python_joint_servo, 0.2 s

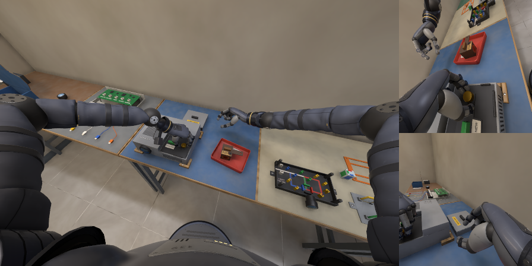R joints 93 34 -134 78 53 28 80, 618 -71 135, -7 71 -70, 83 43 36, 16, tips 15 25 125, 15 69 126, 7 43 74, -10 40 66, -21 39 60. L joints 92 43 -119 100 106 -28 -31, 501 114 79, 0 0 -100, -28 96 0, 29, tips 15 -25 124, 24 -69 125, 6 -69 125, -10 -40 65, -21 -39 58. Torso joints 772. Base. Head 4 50. Camera 127 6 628, 64 5 -77, 7 -100 0
right.servo_j([1.622, 0.586, -2.338, 1.362, 0.917, 0.496, 1.397])
right.gripper.move(0.016)
right.move_thumb(0.015, 0.025, 0.125)
right.move_index(0.015, 0.069, 0.126)
right.move_middle(0.007, 0.043, 0.074)
right.move_ring(-0.010, 0.040, 0.066)
right.move_little(-0.021, 0.039, 0.060)
left.servo_j([1.600, 0.755, -2.078, 1.751, 1.851, -0.490, -0.538])
left.gripper.move(0.029)
left.move_thumb(0.015, -0.025, 0.124)
left.move_index(0.024, -0.069, 0.125)
left.move_middle(0.006, -0.069, 0.125)
left.move_ring(-0.010, -0.040, 0.065)
left.move_little(-0.021, -0.039, 0.058)
torso.move(0.772)
base.move(0.000, 0.000, 0.000)
head.move(0.073, 0.877)

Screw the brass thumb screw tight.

right.servo_j([1.615, 0.584, -2.335, 1.357, 0.918, 0.498, 1.393])
right.move_middle(0.007, 0.044, 0.074)
left.servo_j([1.683, 0.736, -2.208, 1.832, 1.503, -0.365, -0.004])
left.gripper.move(0.030)
left.move_thumb(0.014, -0.025, 0.124)
left.move_ring(-0.010, -0.040, 0.066)
left.move_little(-0.021, -0.039, 0.059)
torso.move(0.775)
